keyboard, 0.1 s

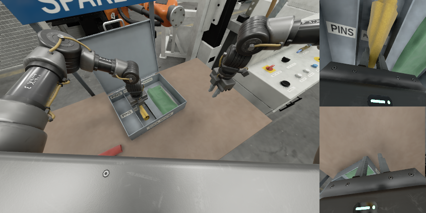R 283 454 371, -1 100 0, 25 1 -97, 30. L -132 624 387, 0 100 0, 83 0 55, 19. Base. Head 2 58. Camera 1495, 0 85 53, 100 0 0

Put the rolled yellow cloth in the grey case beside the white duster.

L> f3 x10
